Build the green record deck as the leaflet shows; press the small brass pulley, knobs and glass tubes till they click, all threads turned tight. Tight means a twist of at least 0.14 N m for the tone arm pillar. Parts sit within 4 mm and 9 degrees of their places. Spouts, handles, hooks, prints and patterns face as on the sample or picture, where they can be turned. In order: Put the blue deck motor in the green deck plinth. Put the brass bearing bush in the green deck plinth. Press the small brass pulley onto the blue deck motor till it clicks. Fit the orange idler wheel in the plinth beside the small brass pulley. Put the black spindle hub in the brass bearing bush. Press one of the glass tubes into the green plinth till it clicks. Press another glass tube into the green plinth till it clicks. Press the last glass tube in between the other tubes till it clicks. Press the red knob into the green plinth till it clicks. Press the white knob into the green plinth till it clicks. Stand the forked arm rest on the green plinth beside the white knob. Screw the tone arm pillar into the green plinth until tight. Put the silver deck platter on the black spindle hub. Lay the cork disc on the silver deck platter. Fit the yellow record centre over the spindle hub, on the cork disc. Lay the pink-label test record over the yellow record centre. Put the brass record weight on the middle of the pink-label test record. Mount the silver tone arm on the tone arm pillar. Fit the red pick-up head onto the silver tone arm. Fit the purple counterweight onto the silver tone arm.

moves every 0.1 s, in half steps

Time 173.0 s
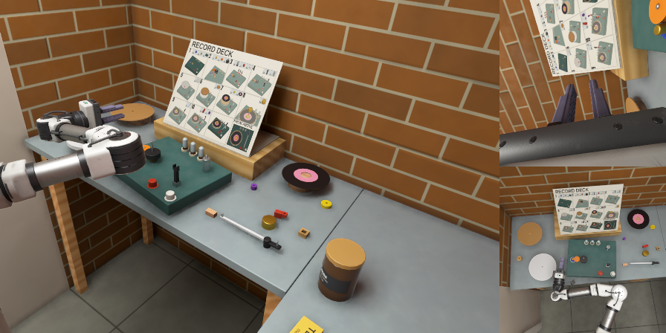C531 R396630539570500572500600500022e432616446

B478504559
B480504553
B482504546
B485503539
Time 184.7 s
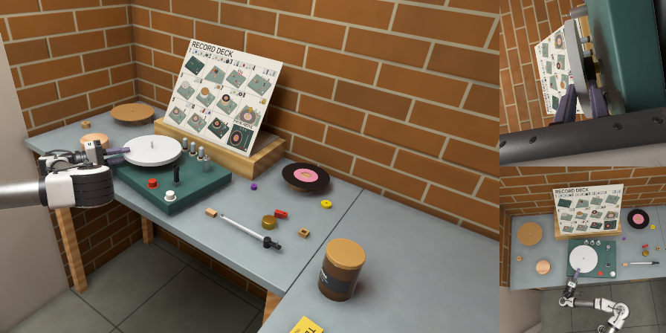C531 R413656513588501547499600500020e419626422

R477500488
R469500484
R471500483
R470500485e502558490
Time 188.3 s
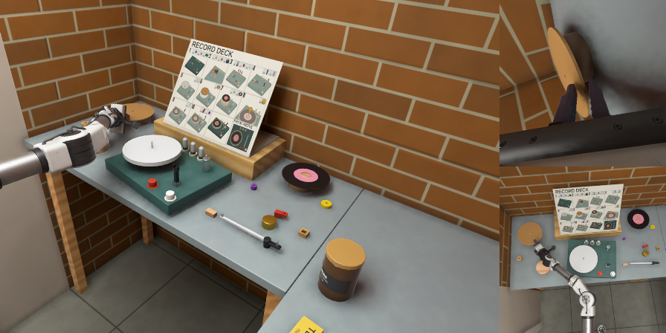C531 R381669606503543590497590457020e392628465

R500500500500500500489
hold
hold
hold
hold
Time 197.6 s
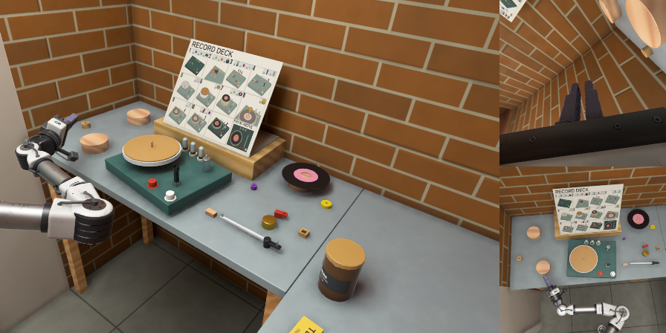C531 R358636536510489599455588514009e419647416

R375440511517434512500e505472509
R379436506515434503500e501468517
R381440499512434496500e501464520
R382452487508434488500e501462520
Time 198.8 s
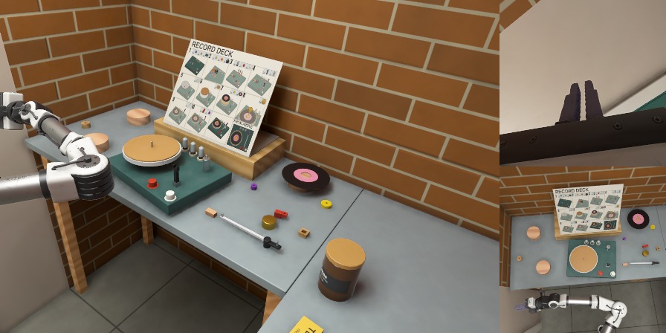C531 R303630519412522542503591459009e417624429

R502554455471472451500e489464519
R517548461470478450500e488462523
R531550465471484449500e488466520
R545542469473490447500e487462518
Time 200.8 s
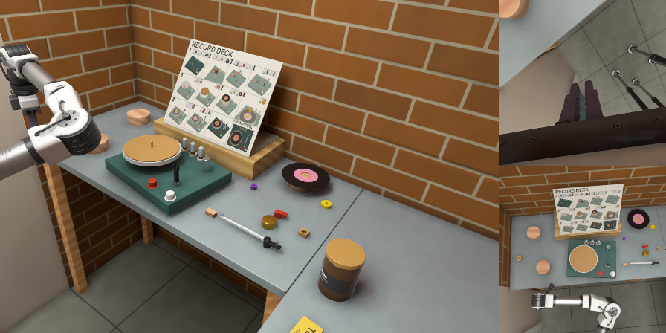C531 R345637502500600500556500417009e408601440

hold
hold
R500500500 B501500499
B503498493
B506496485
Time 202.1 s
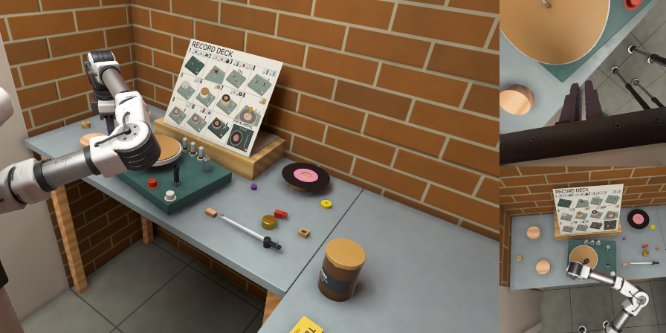C531 R408637504500600500529500404009e445600428

B528477420
B529476417
B530475415
B530475415
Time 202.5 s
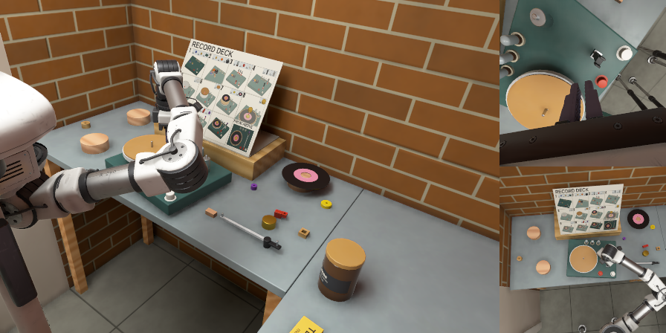C531 R456637493500600500506500400009e474600410

B530476416
B529477417
B528477420
B527478424
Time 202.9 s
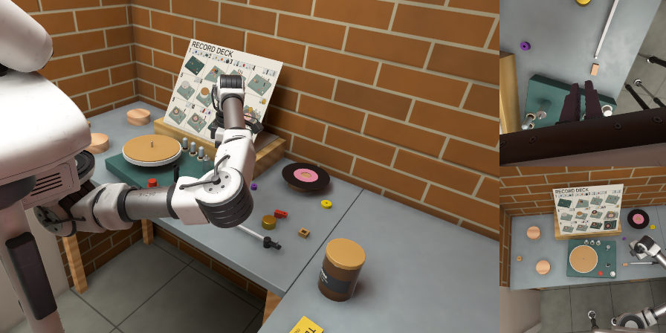C531 R498637471500600500483500402009e497600385

B525479429
R500500500 B523482435
B521484441
B518486449
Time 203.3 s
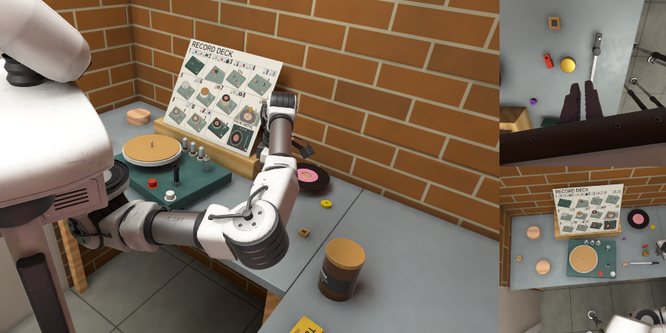C531 R528637447500600500465500406009e512601362

B515488457
B512490466
B509493475
B506496485
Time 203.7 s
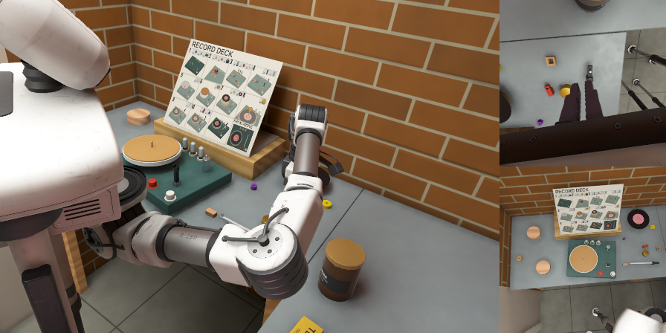C531 R541638433500600500457500410009e518601348

hold
hold
hold
hold
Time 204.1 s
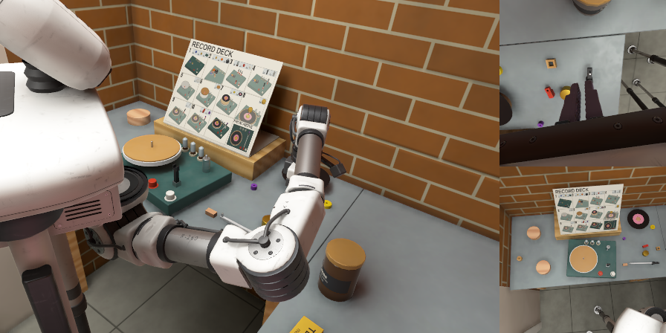C531 R541637433500600500456500410009e518600347

hold
R511510517500500500537
R522522536
R537534558
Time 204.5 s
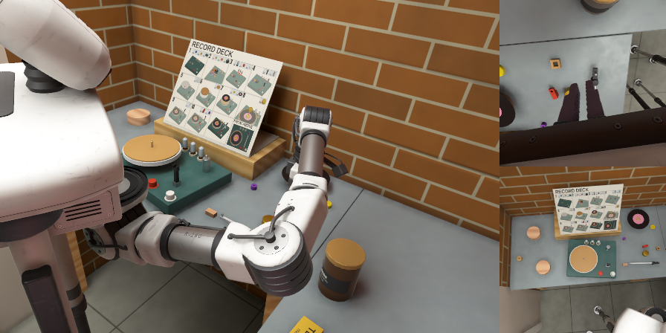C531 R544640437500600500456500410019e520601350

R545542572
R550546581
R551548582
R553550581
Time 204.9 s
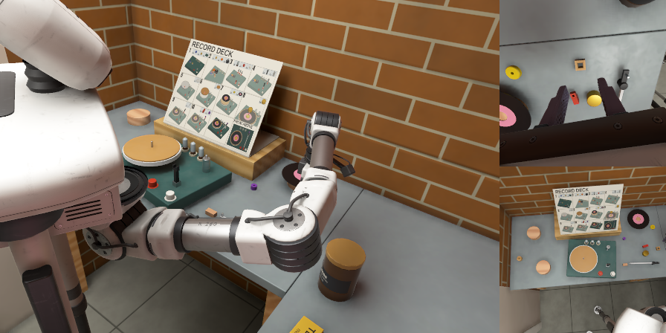C531 R554649453499600500456500410046e527604365

R550550581
R550548581
R551548582
R551548582500502500500
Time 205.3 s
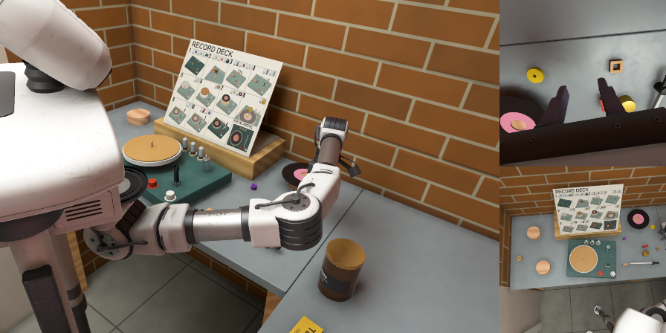C531 R565659469499600500456500410046e532609383

R553548581
R553548581
R550546578
R539536564
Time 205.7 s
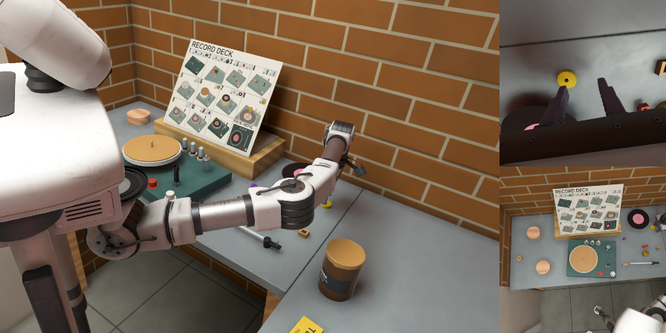C531 R575669485498600500455499410046e533615403

R529526546
R517514525
hold
hold
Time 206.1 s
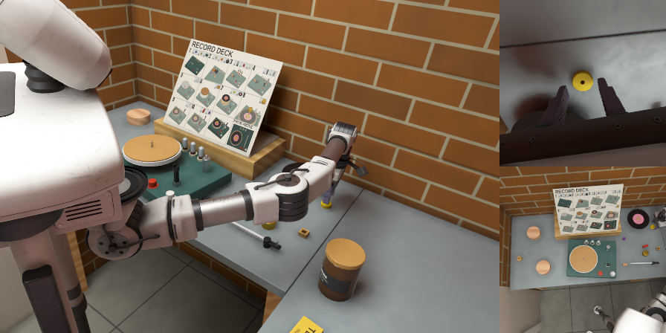C531 R578671490499600500455500410046e531617412

hold
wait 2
R500500503
hold
hold
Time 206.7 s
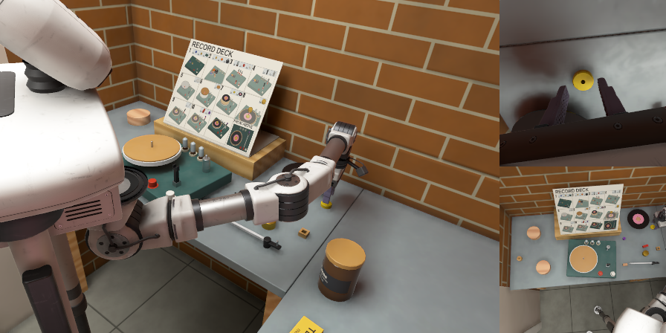C531 R578671490499600501455500410046e531617412

hold
R499516498
R499532498
R500538500
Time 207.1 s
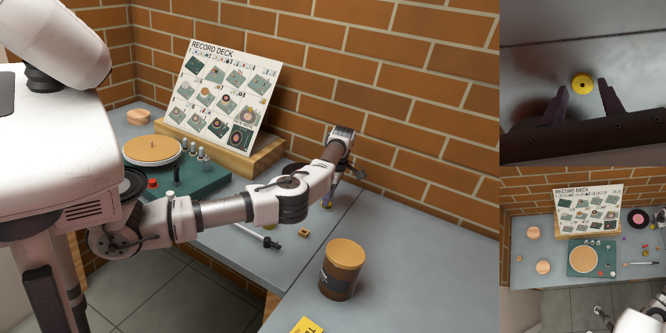C531 R578675490499600500455500410046e531619412

R500532500
R500518500
hold
hold
R500500500500500500460
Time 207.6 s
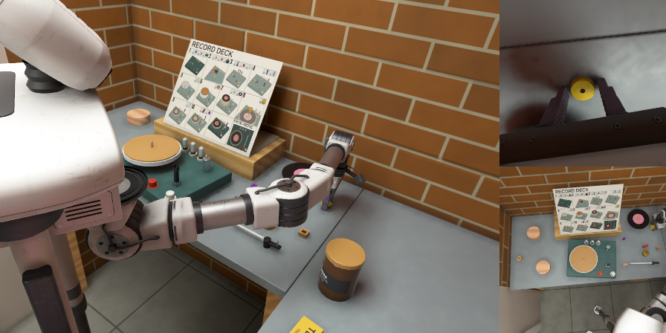C531 R578678490499600501455500410046e532621412

R500500500500500500460
R500500500500500500460
hold
R500500500500500500464
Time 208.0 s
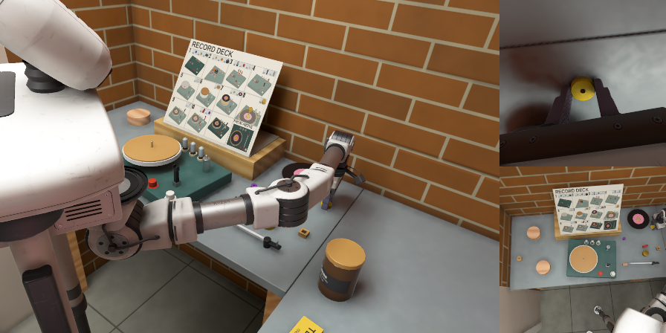C531 R578678490499600501455500410035e532621412

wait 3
R498478501
R496452501
R483426504
R467418506500498500500
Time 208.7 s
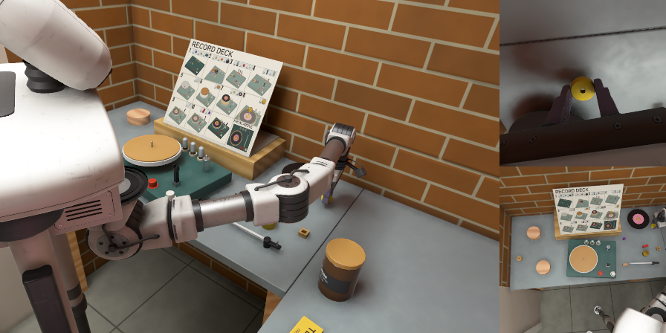C531 R576670490499600501455500410035e531617412

R442428514500494500500
R421448520500492500500
R406474524500492500500e501488489
R399490525498492501500
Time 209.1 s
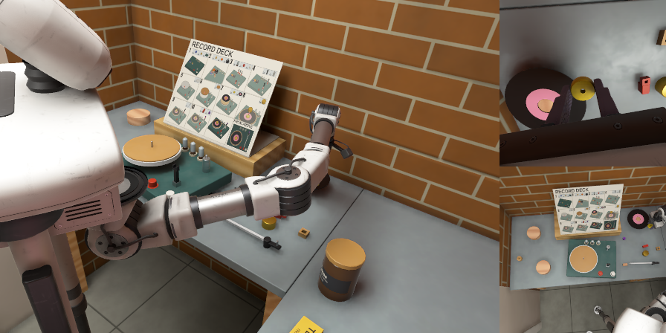C531 R562659494500600501460501408035e531610409

R396500525498492501500
R398500526500492503500
R398500526501492502500
R404504524500492500500
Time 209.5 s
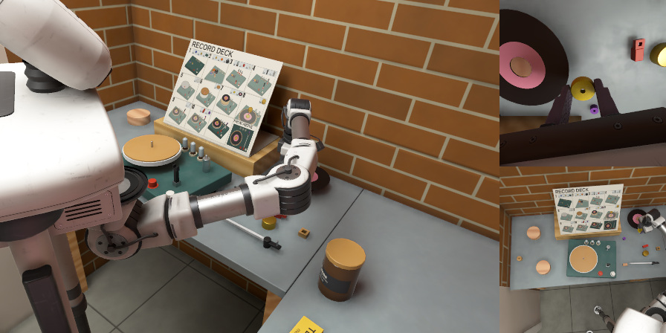C531 R541659499500600500465500406035e531609409

R429516517500494500500
R459528510
R484524505
hold
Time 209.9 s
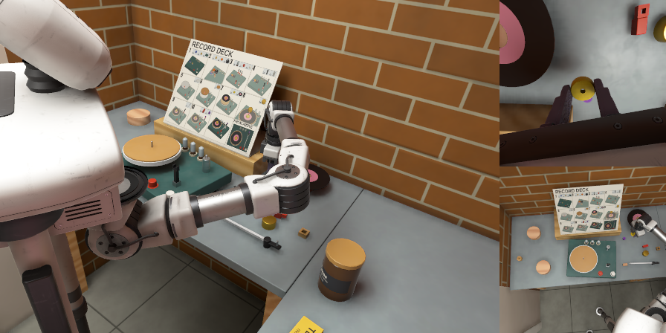C531 R531663502500600500467500406035e530611411

hold
hold
B499499496
B495497483
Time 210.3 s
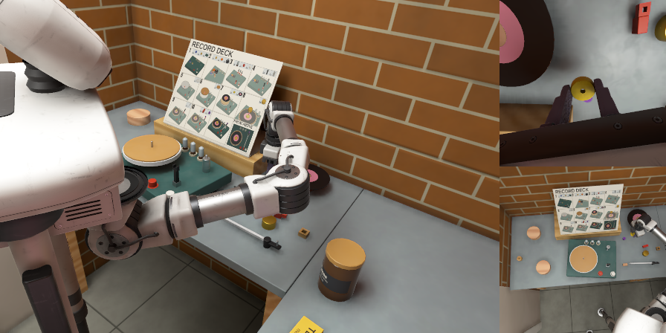C531 R531663501500600500467500406035e530611411

B490493465
B485490448
B482488439
B481488437
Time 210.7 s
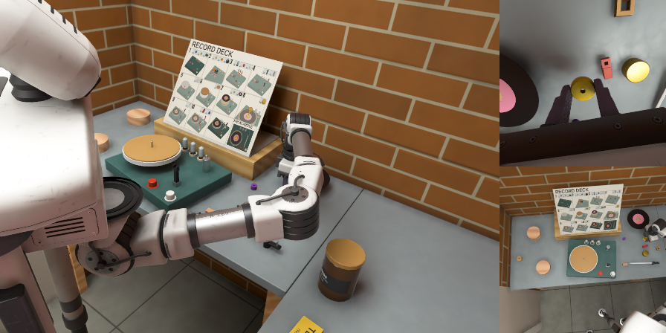C531 R544663477500600500455500411035e532611387

B483489442
B487491454
B492494471
hold
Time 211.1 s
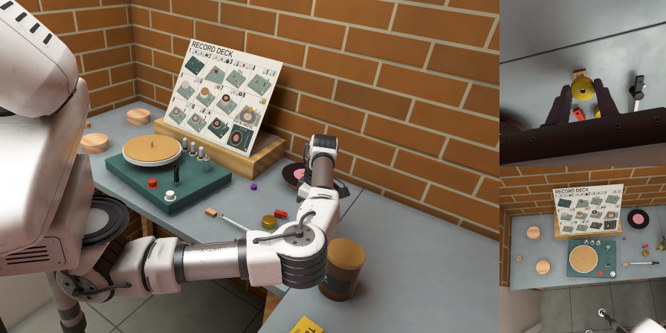C531 R555663449500600501444500417035e531611361

hold
hold
hold
hold
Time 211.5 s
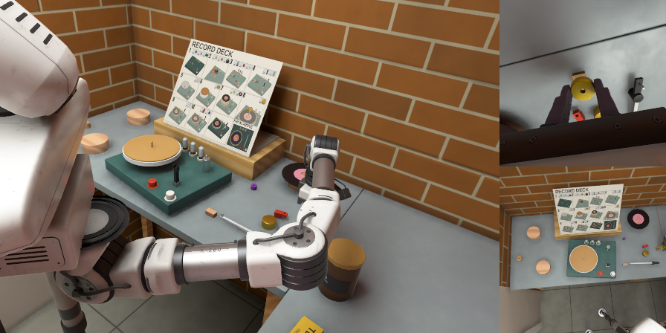C531 R555663449500600500444500417035e531611362

hold
R500500500
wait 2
R497476503
R488452507
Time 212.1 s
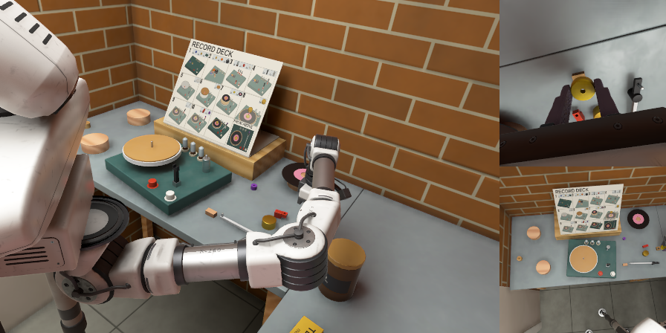C531 R555662449500600500443500418035e531610362

R461438521500496500500
R432446537500494500500
R412464550500492500500
R405482554500492500500
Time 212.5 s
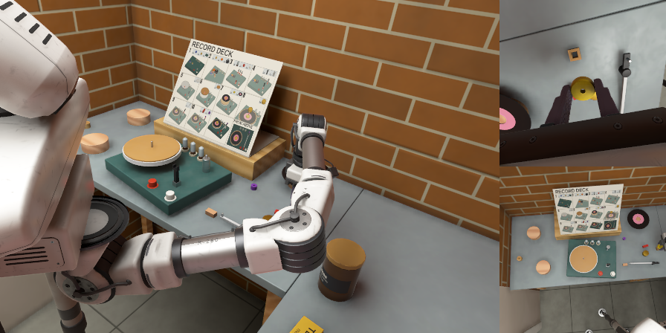C531 R543651455500600500446500416035e529604366

R399494556498490501500
R399494556500490503500
R400494558501490502500
R400494558501492502500
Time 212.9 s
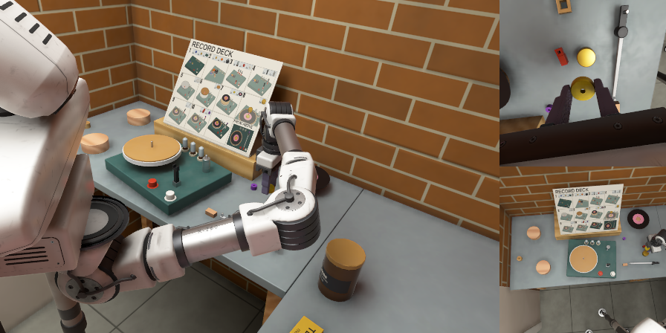C531 R523649467499600500452500412035e528601377

R399494556500490500500
R399494556500490500500
R399494556500490500500e478498572
R399494556500492500500
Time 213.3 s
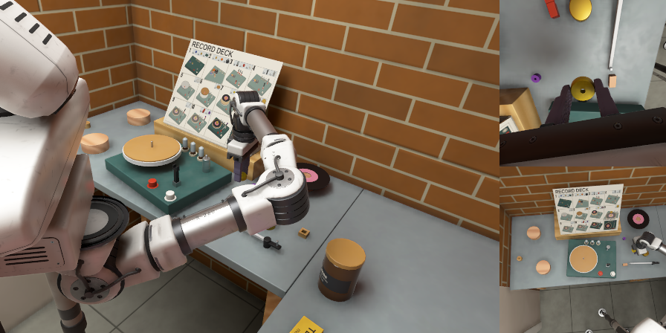C531 R502648478500600500458500409035e524599391

R402494556501492502500
R402494556501490502500
R400494555500490500500
R399494556500490500500
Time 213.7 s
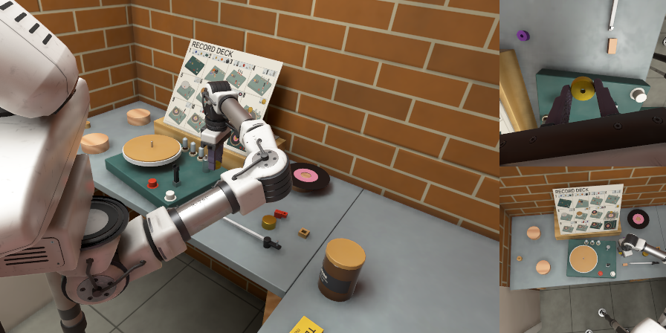C531 R482647490499600499464499407035e517598407

R400494558500492500500
R400494558501492502500
R399494556503492500500
R400494555502490499500
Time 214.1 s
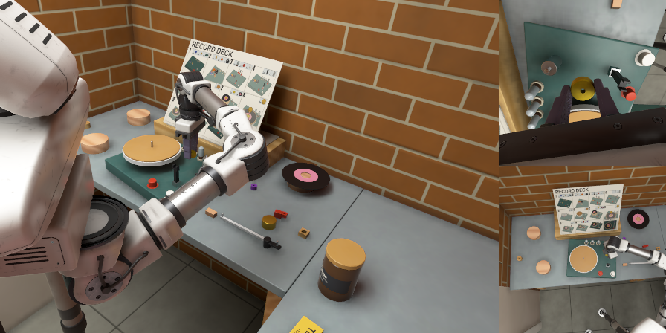C531 R462646502499600500470499405035e505598423

R402494556500490500500
R400492558500490500500
R400494555500492500500
R403494552502492499500
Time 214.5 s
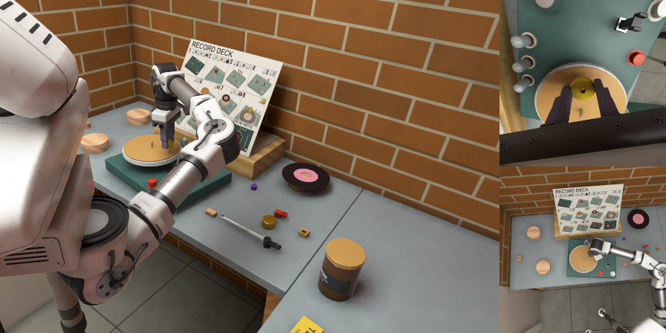C531 R441644513499600499476499403035e488598437

R420496544503492500500
R440496533
R468498518
R489500506500500500500
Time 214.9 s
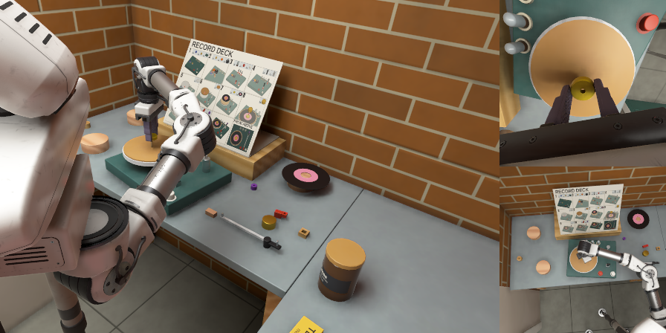C531 R428644520499600500480500402035e476599444

hold
hold
hold
hold
R500502500
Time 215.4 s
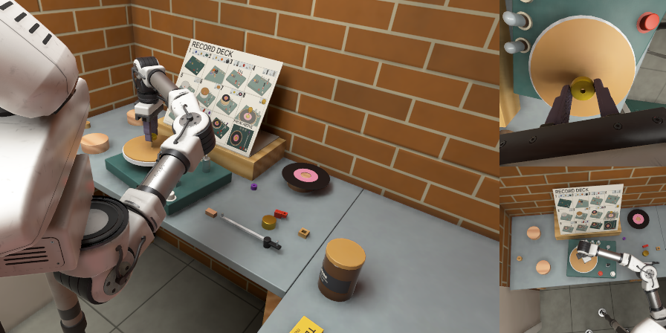C531 R429644520499600500480499402035e476599444

R498506501500500503500
R500510503501500504500
R501512502
R500512500501500502500
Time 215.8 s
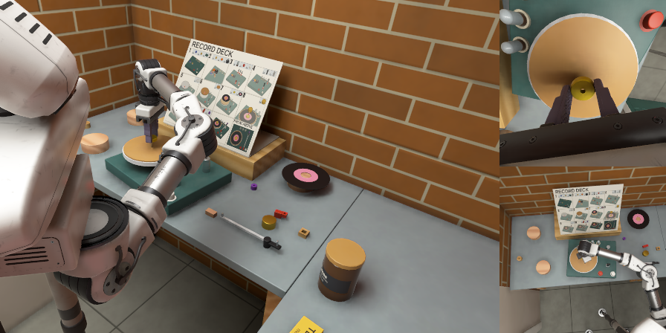C531 R429646521497600500480500402035e477600444

R500512500
R500510500
R500510500
R500510500
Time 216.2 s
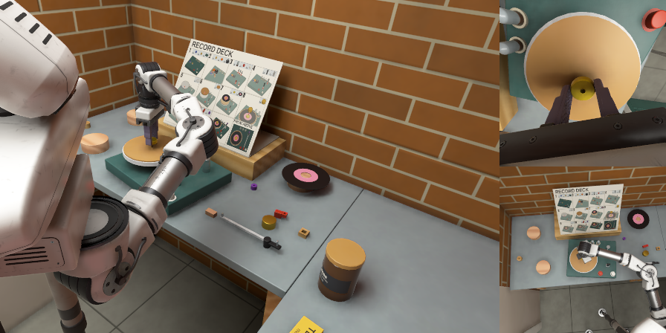C531 R428648520497600500480500402035e477601444

R500512500
R501510502
R500510500
R500510500
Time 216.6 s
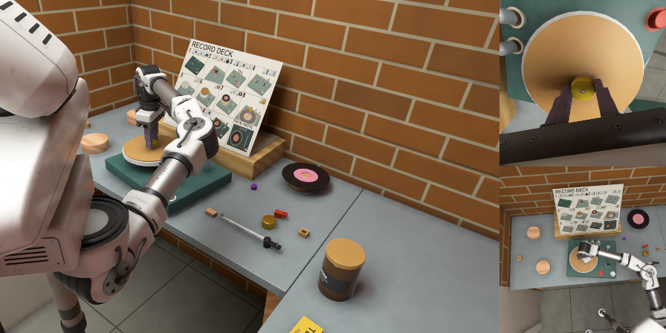C531 R428650521497600500480500402035e478602444

R500512500
R500512500
R500510500
hold
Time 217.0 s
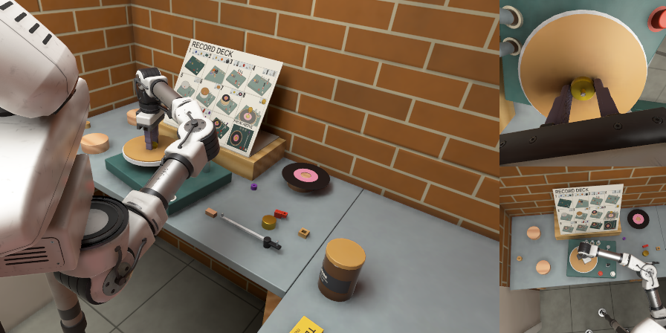C531 R429652521497600500480500402035e478603444

hold
hold
R500500500500500500510
R500500500500500500506
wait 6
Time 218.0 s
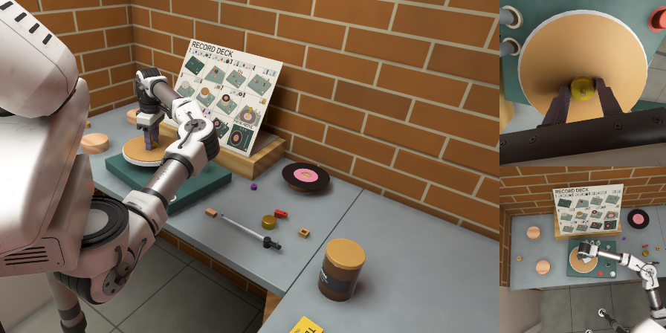C531 R429652521497600500480500402041e478603444

R500484500
R500466500500500500478
R500444500
R500436500
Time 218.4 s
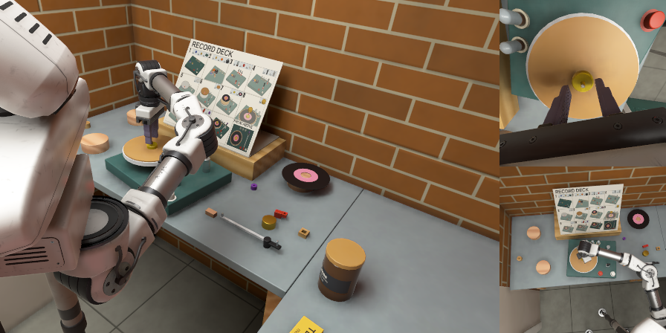C531 R429644521497600500480500402031e477600444

R500440500
R498456501
R500478500
R500492500
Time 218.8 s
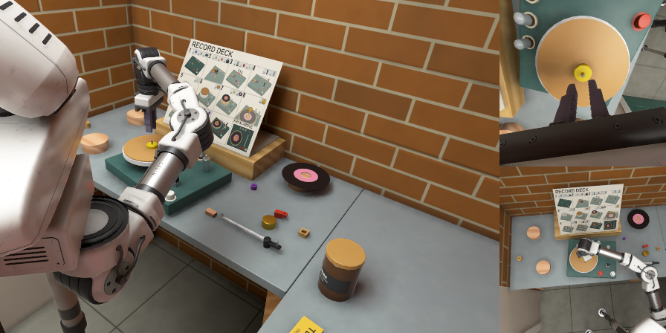C531 R428637521497600500480500402019e474596443

hold
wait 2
R500502500501498502500
R500504503502494506500
R497506505504490512500
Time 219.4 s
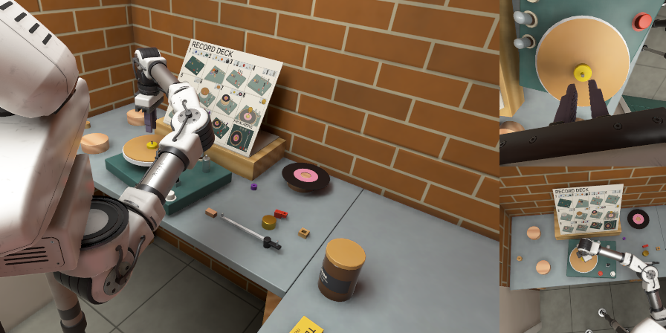C531 R428637521496600501482500402019e475596443

R493506508507486518500e522504492
R491506508509480524500e528498487
R489504509513476528500e536496481
R489500512518474535500e545500479
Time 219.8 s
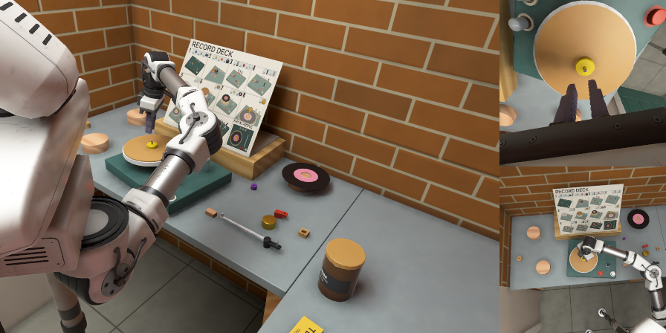C531 R427638522480598506494505400019e481597441

R490496513521472539500e551500471
R493488516528472541500e556500468
R498480520535476544500e561502461
R506470523542480546500e565500453
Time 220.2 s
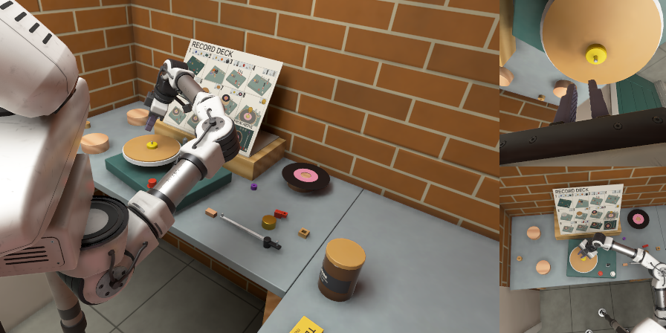C531 R425636526452586517509524403019e492597434

R520460528548488546500e567500446
R536450532552496543500e566498442
R556446534557506536500e565500437
R580446538559516532500e563500431
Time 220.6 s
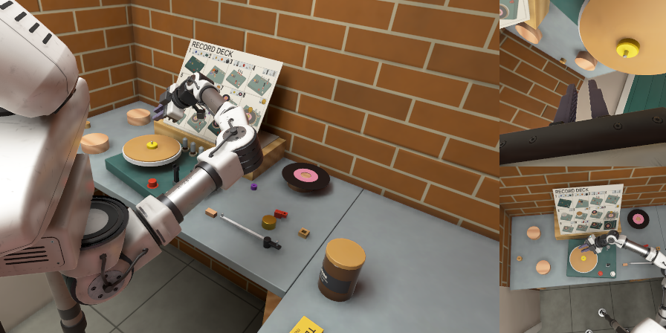C531 R432626532430558542501559419019e505596422

R607448540559528525500e561500425
R634452536555540514500e556500424
R658466527549550507500e553500419
R677482516540558499500e547500418
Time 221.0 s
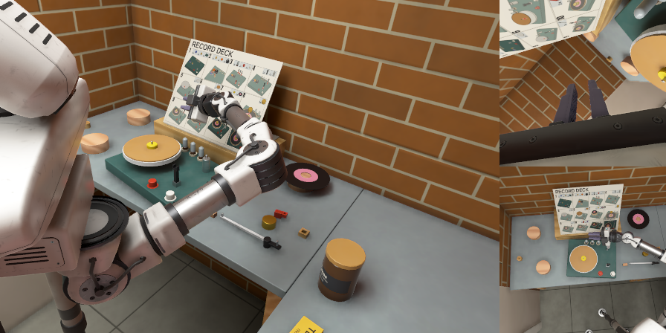C531 R457617539440527575476583450019e516596407

R693500501531564490500e541500418
R701518482520566484500e534498418
R703536462509566480500e528498421
R694548444498564478500e524500424
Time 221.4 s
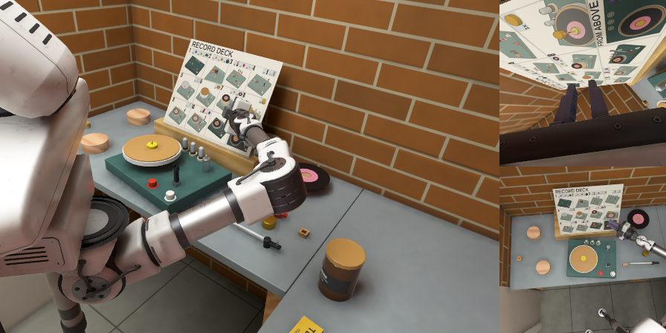C531 R498620535482517597468592478019e523596390

R680560427487560477500e519500428
R663566415480556478500e514498435
R642568408475550479500e511498440
R618566407473542483500e507498448
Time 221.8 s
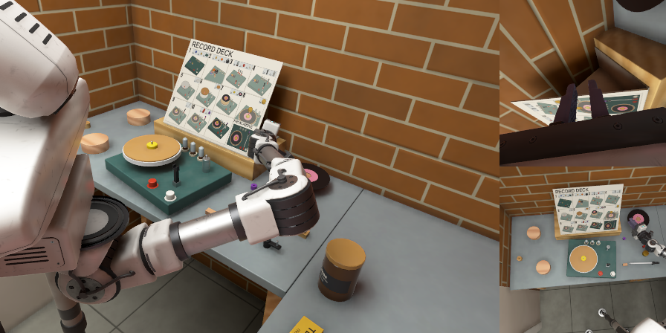C531 R531633519524529593474594478019e526596376

R593560412473534486500e503498456
R572550421476528489500e502498465
R554540436478520492500e501498473
R535528454483514495500
